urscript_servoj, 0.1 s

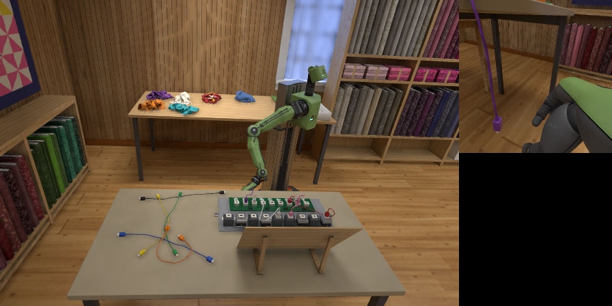R joints -44 62 82 -53 166, 201 -684 666, 42 -29 -86, -45 -89 9, 15, tips 15 25 124, 15 68 125, 7 43 74, -10 41 66. Torso joints 626. Base. Camera 1189 -1740 1801, -66 58 -47, 64 77 6
servoj([-0.7730, 1.0792, 1.4355, -0.9270, 2.8918])
rq_move(215)
set_thumb([0.015, 0.025, 0.124])
set_index([0.015, 0.068, 0.125])
set_middle([0.007, 0.043, 0.074])
set_ring([-0.010, 0.041, 0.066])
set_torso([0.626])
set_base([0.000, 0.000, 0.0000])

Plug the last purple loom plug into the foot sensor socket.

servoj([-0.7150, 1.0153, 1.3320, -0.7734, 2.8761])
set_index([0.014, 0.068, 0.125])
set_ring([-0.010, 0.041, 0.065])
set_base([0.000, 0.000, 0.0001])
